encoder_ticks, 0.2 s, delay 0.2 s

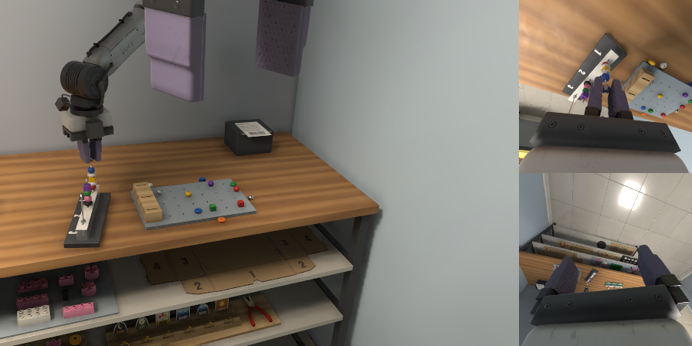R joints 76 21 -70 72 -107 99 -133, 632 -125 528, 0 0 -100, 0 -100 0, 94. L joints -32 45 -66 113 -16 -62 68, -61 205 131, 0 0 -100, 21 98 0, 13. Torso joints 655. Base. Camera 855 -385 610, -54 73 -43, 78 62 8
2914,2289,1247,2869,832,3179,540,94,1689,2555,1295,3330,1870,1339,2820,13,655,0,0,2048

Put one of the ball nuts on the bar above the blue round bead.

2914,2289,1247,2869,832,3179,540,94,1692,2549,1296,3314,1871,1349,2820,0,655,0,0,2048
